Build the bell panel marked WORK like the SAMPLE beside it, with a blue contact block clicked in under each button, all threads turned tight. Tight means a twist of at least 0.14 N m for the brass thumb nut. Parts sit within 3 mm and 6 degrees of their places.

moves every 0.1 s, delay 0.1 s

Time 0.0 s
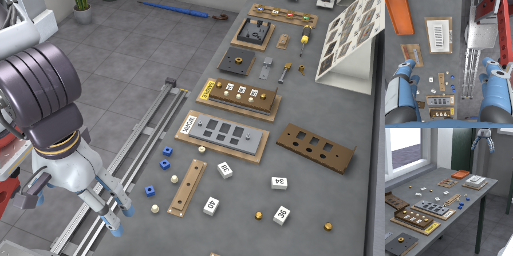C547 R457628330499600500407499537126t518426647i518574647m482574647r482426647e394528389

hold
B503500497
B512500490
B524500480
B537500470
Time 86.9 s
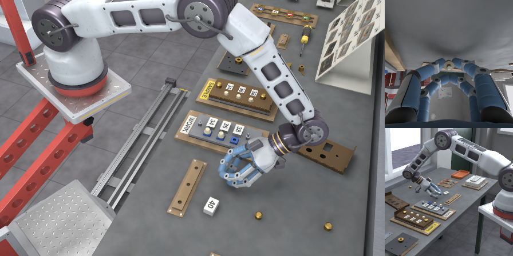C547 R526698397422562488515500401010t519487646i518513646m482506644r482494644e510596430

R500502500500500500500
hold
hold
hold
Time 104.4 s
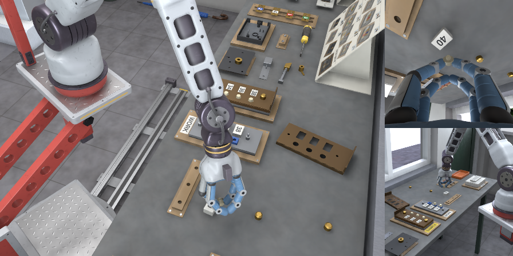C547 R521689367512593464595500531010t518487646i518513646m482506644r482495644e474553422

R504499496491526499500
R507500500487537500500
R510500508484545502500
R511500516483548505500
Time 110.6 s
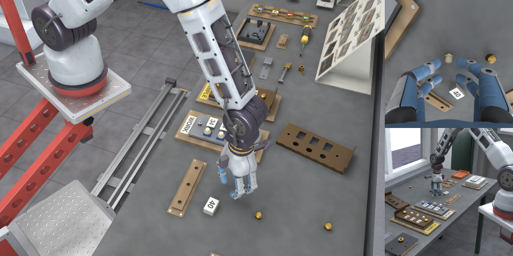C547 R530700389500600500546500411029t518478646i518523646m482522646r482478646e484562421

R499510500500498500500
Rt500505500i500496500m500496500r500505500
Rt500505500i500496500m500496500r500505500
Rt500504500i500496500m500496500r500505500
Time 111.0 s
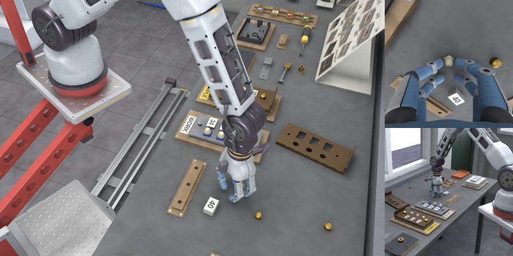C547 R530702389500600500547500412019t518483646i518519646m482518646r482483647e485563420

Rt500505500i500496500m500496500r500505500
Rt500505500i500496500m500496500r500505500
Rt500499500i500501500m500496500
Rt500499500m500496500
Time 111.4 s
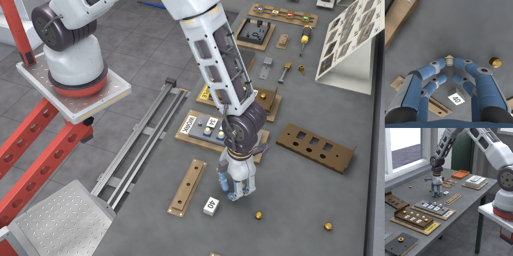C547 R530702389500600500547500412013t518487647i518516647m482513646r482489647e485563420

Rt500503499i500496499m500498499r500503499
Rt500508497i500490497m500494497r500507497
Rt500509497i500489496m500493497r500508496
Rm500495498
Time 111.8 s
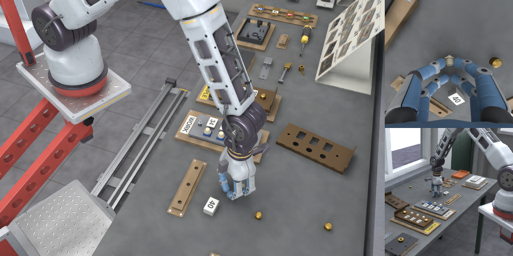C547 R530702389500600500547500412011t518488646i518515646m482509645r482494645e485563420

hold
hold
hold
R501495501497500505500
R503489502494500512500
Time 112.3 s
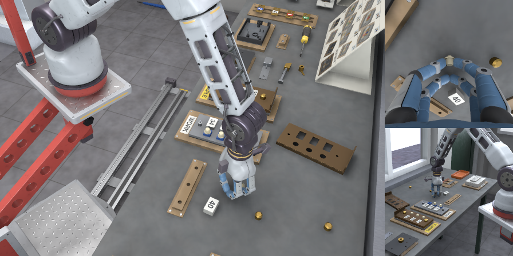C547 R530702389499600500547500412010t518489646i518515646m482508644r482495644e486563421

R505485504490500520500
R505485503487500526500
R505489503485500529500i500489496m500496498r500505498
R506495502485500530500t500508497i500487496m500494498r500506498
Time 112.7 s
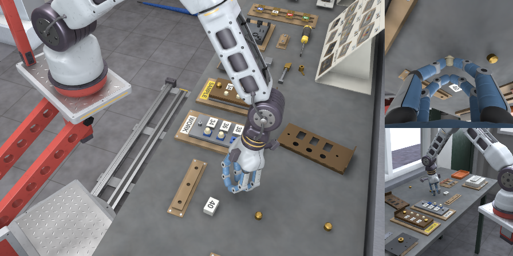C547 R531696390471594485547500412010t518489646i518515646m482508644r482495644e495569429

R506502503486500528500t500509496i500486495m500493497r500507497
R505507503488500524500
R502507502492500515500
R501506501496500508500
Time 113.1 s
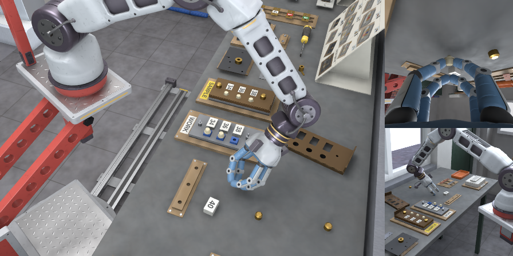C547 R532696390440574469547500412010t518489646i518515646m482507644r482495644e507585434

R500503500
R500504500
R499502500
hold
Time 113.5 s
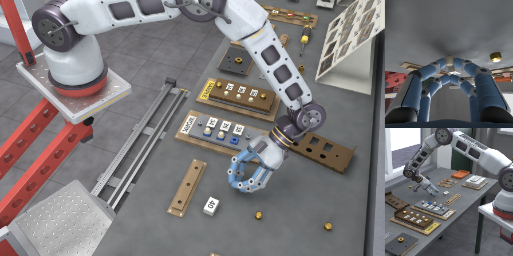C547 R532697390437571467547500412010t518489646i518515646m482507644r482495644e508588434

hold
hold
R500501500t500508497i500488496m500495498r500505498
R500503500t500507497i500490496m500497498r500504498
Rt500506498m500498499r500503499
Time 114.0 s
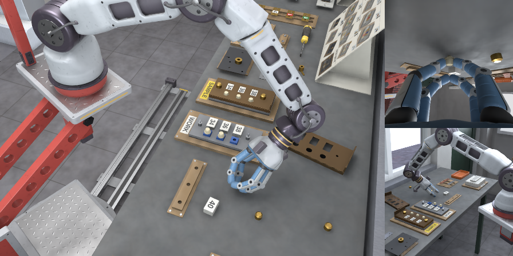C547 R532698390437571467547500412010t518489646i518515647m482507644r482495644e508588434

Ri500491497r500502499
Ri500492497m500498500
Rt500506498
Rm500499499r500501499
R500501500i500493497m500499499
Rt500505498
hold
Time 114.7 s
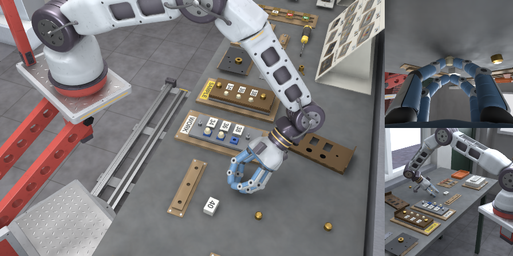C547 R532698390437571467547500412011t518488647i518515646m482508644r482494644e508588434

Ri500493498m500499500
Rr500501500
hold
Rt500502499i500496499m500499500
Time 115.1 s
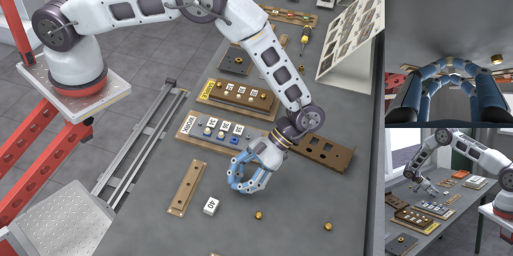C547 R532698390437571467547500412011t518488647i518515646m482509645r482494645e508588434

R500500500499500500500t500499500i500499500m500500499r500500499
Ri500501500m500501500
Rr500499500
R500500500t500499500i500501500m500502500r500498500
Ri500501500
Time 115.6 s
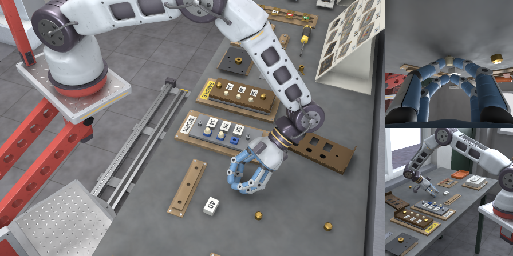C547 R532698390437571467547500412014t518486647i518517647m482510644r482493644e509588434

R500498500t500494500i500505500m500505501r500494501
R500496500t500491500i500509500m500510502r500488502
R500493500502500497500i500507500m500510502r500487502
R499489499504500491500i500504500m500508501
R497484498508500484500i500500499r500495501
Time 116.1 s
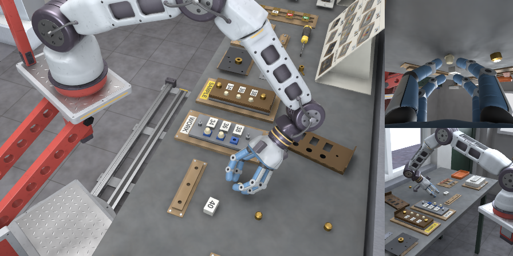C547 R532696390440573468547500412030t518478647i518524647m482519646r482482646e506583434

R495481497512500477500i500498500
R494484496514500473500r500498500
R494491496515500471500
R495501497515500471500r500499500
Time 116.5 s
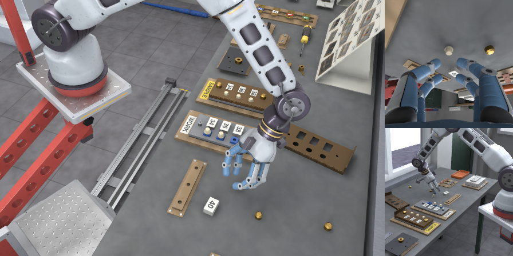C547 R531691390462590480547500412030t518477647i518523646m482522646r482478647e495568431

R495506497513500474500
R497508497509501480500
R498506498505501489500
R499504499502500495500
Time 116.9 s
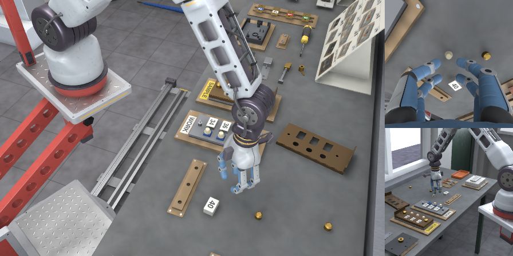C547 R530693389496600497547499412029t518477647i518522647m482522646r482477646e483558424

R500503500
hold
hold
hold
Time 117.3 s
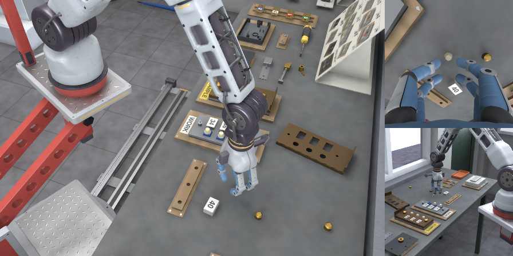C547 R530694389500600499547499412029t518477647i518522647m482522646r482477646e482558423

R500505502501503500500t500501499i500499500r500501500
R500510503501505500500
R500514502500505500500t500501500
R500515501500504500500t500501500i500498500m500499500r500501500
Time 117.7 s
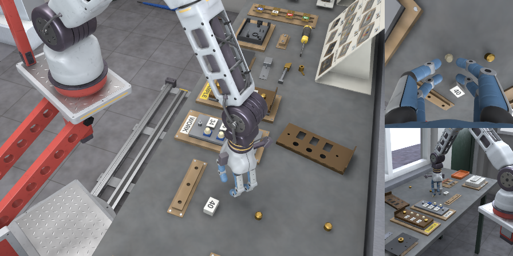C547 R530698390500600500542500409027t518478646i518522647m482522646r482478646e483560422

R500513501t500504500i500495500m500496500r500505500
R500509501t500505500
R501504500i500495500m500496500r500505500
Rt500504500i500495500m500496500r500505500
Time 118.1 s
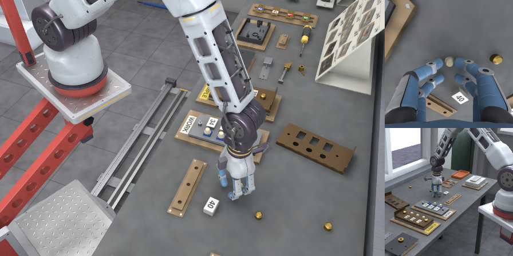C547 R530702390500600500540500408018t518483646i518517647m482518646r482483646e485563421

R500500500t500505500i500495500m500496500r500505500
Ri500495500m500496500r500505500
Rt500499500i500499500m500496500r500505500
Rt500499500i500500499m500496500
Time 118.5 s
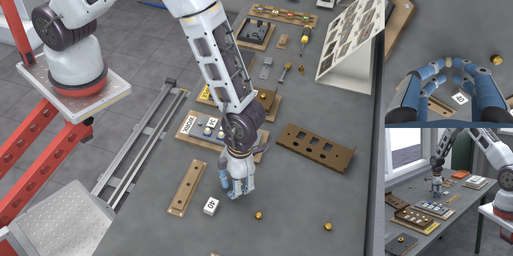C547 R530702390500600500540500408013t518485647i518514647m482514646r482488647e485563421

Rm500496500
Rt500506498i500492498m500496498r500505498
R500499501t500511496i500486495m500491495r500510495
R500493510500497500500t500513495i500481493m500487494r500514493
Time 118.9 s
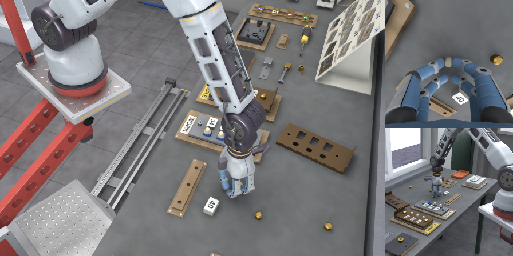C547 R530702390500600500540500408011t518486646i518513647m482508644r482494645e485563421

R500485521500493500500i500482492
R501477535500488500500
R501473544500484501500t500512495
R501477551500482501500
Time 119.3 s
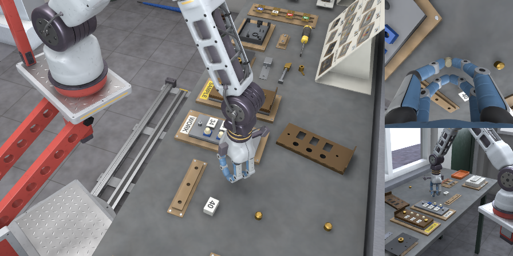C547 R530693403500600500554500416010t518487646i518512646m482507644r482495644e483554430

R500486551500482500500
R500497548500483500500
R500503541500486500500
R501506526501491500500
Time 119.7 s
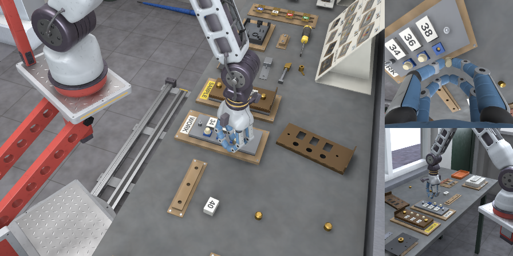C547 R530691422500600499572499431010t518487646i518512646m482507644r482495644e482549442

R500504512501496500500
R500503503
R500502501
hold
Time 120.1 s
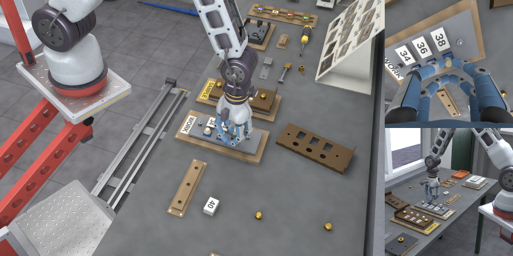C547 R530692426500600500575500433010t518487646i518512646m482507644r482495644e483550443

hold
hold
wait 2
R500502500502500499500
R499504499505499496500
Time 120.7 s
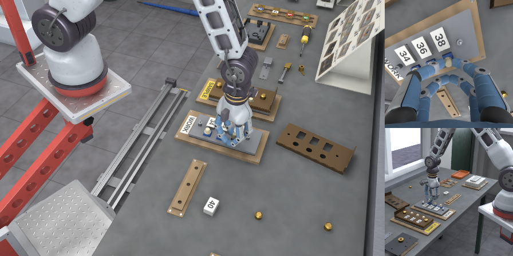C547 R530692426501600501575500433010t518487646i518512646m482507644r482495644e483550443

R498506498508499493500
R498506498509500492500
R500506498507500494500
R500504499503500497500
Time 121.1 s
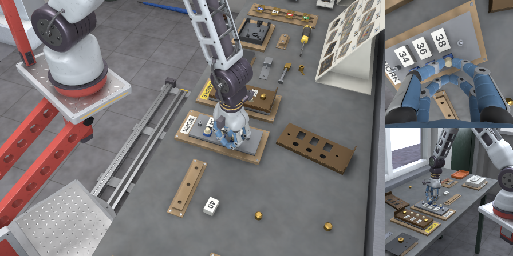C547 R530695425510599512575501434010t518487646i518512646m482507644r482495644e482551437

R500503500
R500503500
R500503500
R500502500
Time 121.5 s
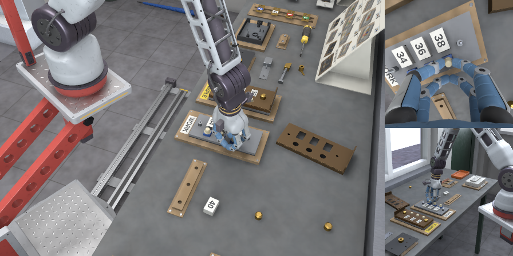C547 R530696425511599513575500434010t518486646i518512646m482507644r482495644e483551437

hold
R500502500
hold
hold
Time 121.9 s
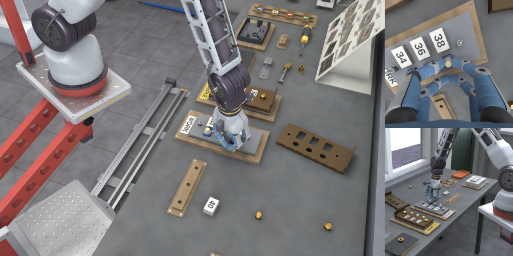C547 R530696425511599513575500434009t518486646i518512646m482507644r482495644e483552437

R499503501t500508497i500489496m500494497r500507497
Rt500502499i500497499m500499499r500502499
Rt500499500i500501500m500501500r500499500
hold
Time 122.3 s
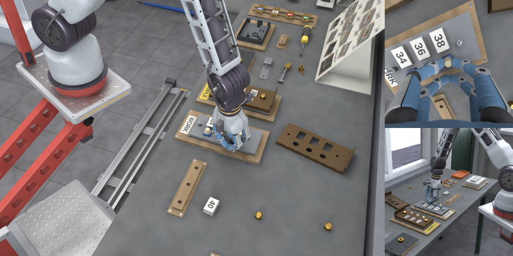C547 R530696425511599513575500434011t518485647i518512646m482508644r482494644e483552437

R500503500i500501501r500499500
Rt500499500i500502501m500501500r500499500
Rt500497500i500505501m500504500r500497500
Rt500495499i500508501m500507501r500491501
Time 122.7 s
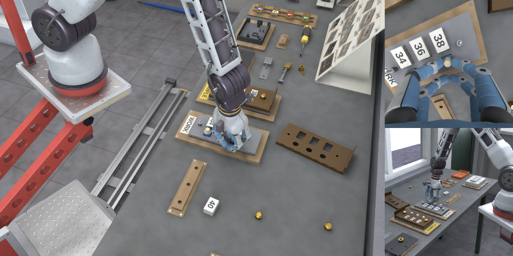C547 R530696425511599513575500434013t518483647i518512645m482509644r482493644e483552437

Ri500510502m500508502r500490502
Rt500499500i500511503m500507502r500492502
R500497500t500501500i500512503r500495501
R501492500500499500500i500512504
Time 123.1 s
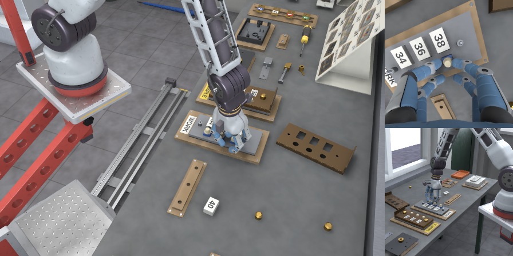C547 R530696425511599513575500434022t518480646i518518646m482517646r482483646e483552437

R504487500499497501500t500501500i500505501
R508484500499494501500t500499500i500499500m500503500r500497500
R512487500499490501500t500495500i500501499m500507500r500494500
R515493499499488500500t500492500i500505499m500510500r500491500
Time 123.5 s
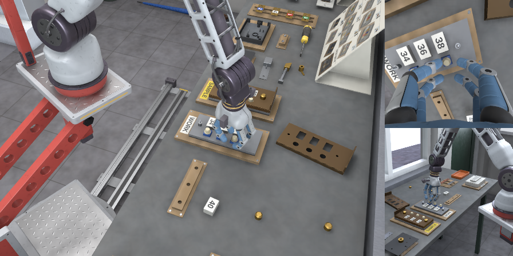C547 R532690425509599512580500440028t518479646i518523647m482520646r482480646e481549439

R518499500499485501500t500489500i500509499m500511500r500489500
R520500500499483501500t500489500i500511500m500511500r500488500
R522500500499482501500t500489500i500511500m500512500r500488500
R523500500498481500500t500489500i500512500m500512500r500488500
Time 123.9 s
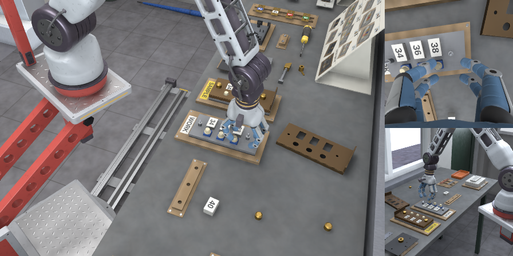C547 R540690425505599513592501460052t518466646i518534646m482533646r482466646e485553439

R524500501498481500500t500489500i500512500m500512500r500488500
R525500501498480501500t500489500i500512500m500512500r500488500
R525500501498480501500t500489500i500512500m500512500r500488500
R524500501498480500500t500489500i500512500m500512500r500488500
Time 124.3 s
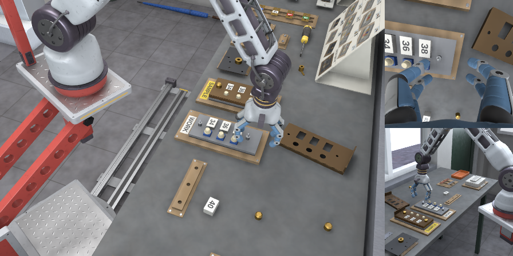C547 R550690426500599510599501487080t518452646i518548647m482548647r482452647e491558441

R524499502498481499500t500489500i500512500m500512500r500488500
R524500502498481500500t500490500i500510500m500510500r500489500
R524500502498480500500r500493500
R524500502498480500500
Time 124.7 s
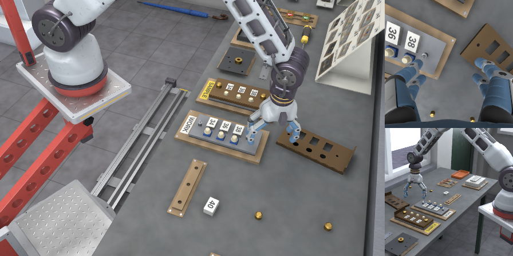C547 R560690426498600508599501515106t518439647i518561647m482560647r482439647e496563443

R525499502498480499500
R524500502498481499500m500501500
R524500503498481499500
R524501504498480499500
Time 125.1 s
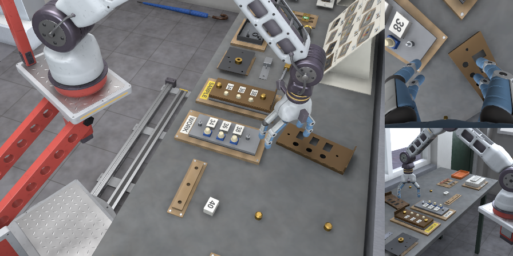C547 R570689427497600504591501542107t518438647i518561647m482562647r482438647e501569445

R523500503499480499500
R522500503499481499500
R522499503498482498500
R521500504498482498500
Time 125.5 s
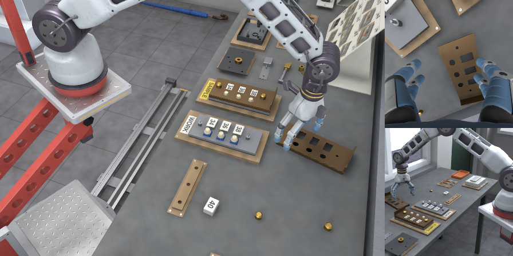C547 R578689429498600502578500563107t518438646i518561647m482562647r482438647e504573446

R519502503499484498500
R517506502499486499500
R513510502499489499500
R510513502499491499500
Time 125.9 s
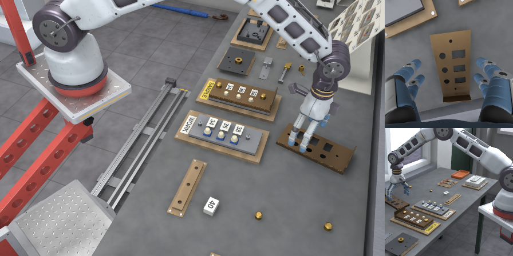C547 R586691430499600500561500579107t518438646i518561647m482562647r482438647e509580448

R506512501500494499500
R503508501
R501505500
hold
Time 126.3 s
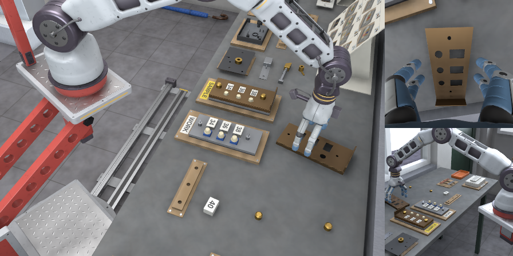C547 R588695430500600500556500583107t518438646i518561647m482562647r482438647e510583448

R500502500
hold
hold
hold
R500504500
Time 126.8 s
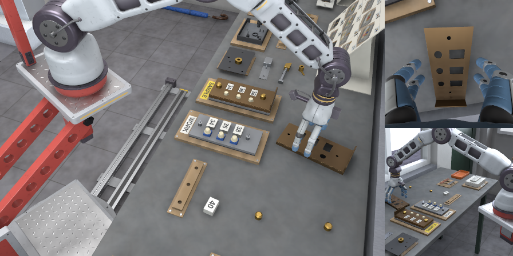C547 R588696430500600500556500583107t518438646i518561647m482562647r482438647e510583448

R500509501
R499514501
R499515501t500502500i500499500m500499500r500501500
R500512501t500506500i500495500m500495500r500504500
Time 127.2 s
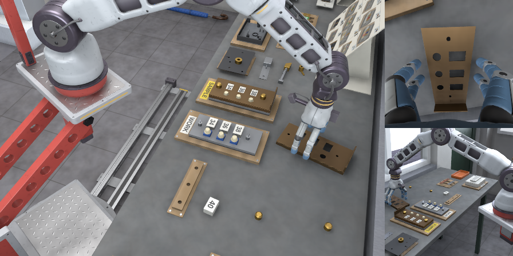C547 R588700431500600500556500583107t518438646i518561647m482562647r482438647e511585448

R500508501t500509500i500492500m500492500r500508500
R500504500t500511500i500490500m500490500r500510500
Ri500495500m500490500r500510500
Rt500499501i500501500m500501500r500504500
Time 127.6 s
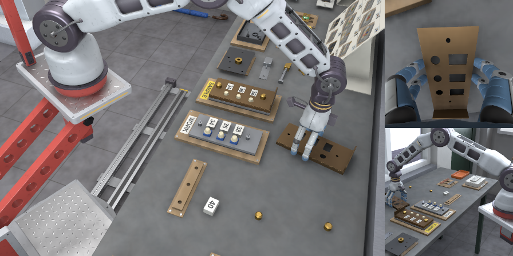C547 R588702431500600500556500583091t518447646i518555647m482554647r482447647e512587448

Ri500492501m500493501r500506501
Rt500509501i500477500m500478500r500519500
Rt500520500i500464497m500464497r500534497
Rt500523499i500463495m500463495r500539495
Ri500465495
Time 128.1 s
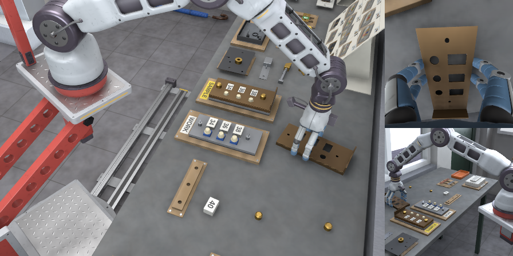C547 R588702431500600500556500583088t518447647i518551647m482551647r482447647e512587447

R499499500
R497492501
R491483502500499500500r500540495
R477472504500497500500
R461466506500496500500
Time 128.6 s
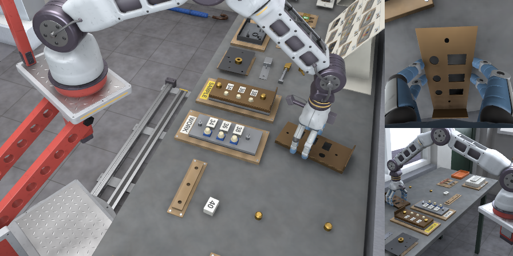C547 R585698431500600500556500583088t518447647i518551647m482551647r482447647e509580448

R449468508500495500500
R443477509500495500500
R441488510500494501500
R440495509500494501500
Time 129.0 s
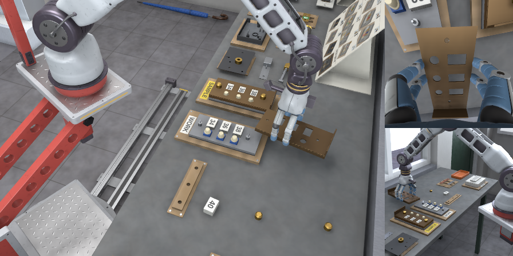C547 R564687434501600500550500587088t518447647i518551647m482551647r482447647e495559450

R440499509500494501500
R440499509500495500500
R442502510500495500500
R444505509500495501500
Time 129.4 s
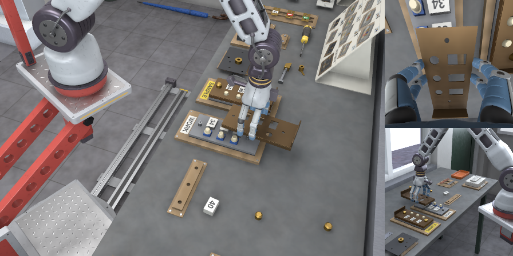C547 R539687438501600500542500591088t518447647i518551647m482551647r482447647e484548451

R454509508500495501500
R467511505
R483510503499498500500
R494507501
